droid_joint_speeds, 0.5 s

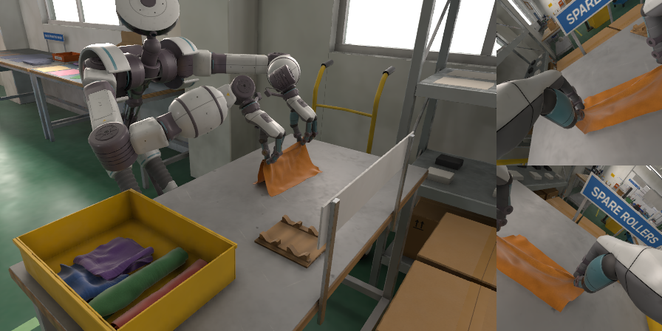R joints 102 31 -66 107 43 -93 63, 774 -16 965, 0 -1 -100, 100 2 0, 0, tips 20 48 153, 27 65 155, 6 62 153. L joints 116 55 -84 113 56 -75 64, 763 209 963, 0 0 -100, -100 -3 0, 0, tips 22 -52 151, 29 -69 154, 6 -65 152. Torso joints 387. Base. Camera 1429 -954 1465, -57 71 -42, 78 63 1

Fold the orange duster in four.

[0.08, 0.01, 0.05, 0.09, 0.09, -0.14, 0.05, 1.00, 0.000, 0.000, 0.000, 0.000, 0.000, 0.000, 0.000, 0.000, 0.000, 0.08, 0.03, 0.08, 0.06, 0.12, -0.09, -0.06, 1.00, 0.000, 0.000, 0.000, 0.000, 0.000, 0.000, 0.000, 0.000, 0.000, 0.001, 0.000, 0.000, 0.000]
